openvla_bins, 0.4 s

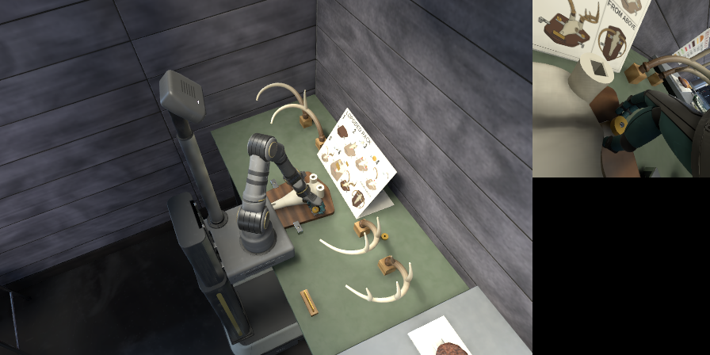R 223 141 1669, 9 61 79, 84 38 -39, 42, tips 13 12 105, 20 66 105, 6 67 106. Base. Camera 1460, -9 -61 -79

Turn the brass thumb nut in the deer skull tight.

128 129 128 128 128 128 133 128 128 128 128 128 128 128 128 128 128 128 128
